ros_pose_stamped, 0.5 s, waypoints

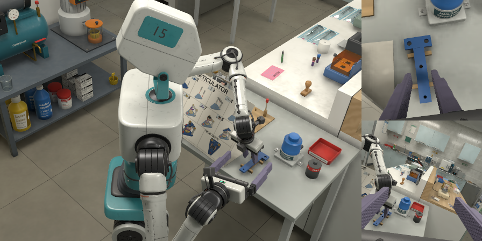R 341 -254 1247, 59 80 -7, 79 -56 23, 128. L 452 114 905, 28 28 -92, 71 -70 0, 38. Base. Camera 67 -1227 2218, 5 77 -64, 100 -2 5
right_pose: {position: {x: 0.3405, y: -0.2537, z: 1.2469}, orientation: {x: -0.611, y: -0.403, z: -0.639, w: 0.236}}
right_gripper: {position: 0.1280}
left_pose: {position: {x: 0.4516, y: 0.1145, z: 0.9048}, orientation: {x: -0.903, y: -0.377, z: -0.189, w: 0.079}}
left_gripper: {position: 0.0382}
base: {forward: 0.0000, left: 0.0000, turn_left: 0.000}

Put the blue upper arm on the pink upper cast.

right_pose: {position: {x: 0.3405, y: -0.2536, z: 1.2468}, orientation: {x: -0.610, y: -0.403, z: -0.640, w: 0.236}}
left_pose: {position: {x: 0.4523, y: 0.1166, z: 0.8690}, orientation: {x: -0.904, y: -0.376, z: -0.189, w: 0.077}}
base: {forward: -0.0003, left: 0.0000, turn_left: 0.000}
